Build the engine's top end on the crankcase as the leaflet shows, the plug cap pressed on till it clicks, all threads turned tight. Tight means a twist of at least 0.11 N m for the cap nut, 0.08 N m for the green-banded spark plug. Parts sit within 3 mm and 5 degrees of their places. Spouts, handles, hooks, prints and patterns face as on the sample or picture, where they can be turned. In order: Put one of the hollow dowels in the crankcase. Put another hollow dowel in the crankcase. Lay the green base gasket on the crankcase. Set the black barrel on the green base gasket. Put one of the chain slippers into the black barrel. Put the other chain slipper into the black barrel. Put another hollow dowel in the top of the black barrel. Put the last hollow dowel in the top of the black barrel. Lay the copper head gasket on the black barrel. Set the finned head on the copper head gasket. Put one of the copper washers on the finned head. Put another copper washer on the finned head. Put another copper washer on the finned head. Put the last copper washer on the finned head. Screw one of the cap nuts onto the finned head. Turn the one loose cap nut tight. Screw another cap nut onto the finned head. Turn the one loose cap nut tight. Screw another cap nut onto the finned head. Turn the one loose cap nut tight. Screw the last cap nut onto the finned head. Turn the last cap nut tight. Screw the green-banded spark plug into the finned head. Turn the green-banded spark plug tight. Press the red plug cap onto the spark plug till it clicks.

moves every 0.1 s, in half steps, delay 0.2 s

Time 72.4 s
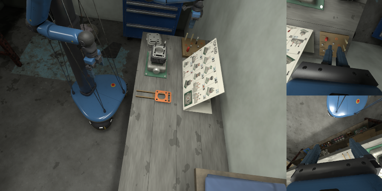C558 R450709425509599496540500592094e374661463 L605701525500600500513500599017e525650533

B497549477
B497547478
B497545479
B497543480
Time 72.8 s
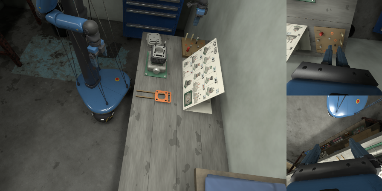C558 R453709444509599495546500589094e379661488 L614701532500600499520500598017e536650546

B497541481
B497539481
B498536482
B498534484
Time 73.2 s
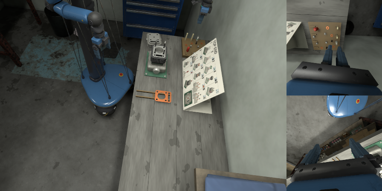C558 R456709461509599495552500585094e385661509 L623701538500600499526500596017e545650557

B498531486
B497529487
B498526488
B498523489
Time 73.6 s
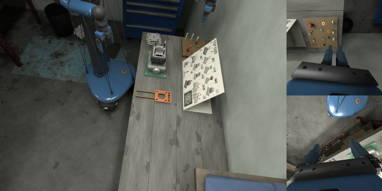C558 R459709473508599494556500583094e391661525 L630701542500600499531500595017e553650565

B499520490
B498517492
B499514493
B499511495
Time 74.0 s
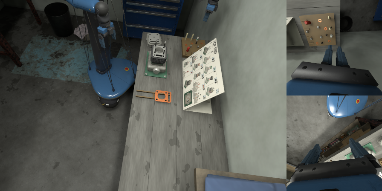C558 R462709482508599494559500581094e396661536 L635701545500600499534501594017e559650570

B499508496
B499505498
hold
hold
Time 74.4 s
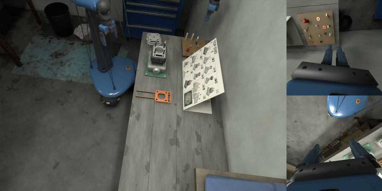C558 R463709486508599494560500580094e398661541 L637701546500600499536500593017e562650573

hold
hold
hold
hold
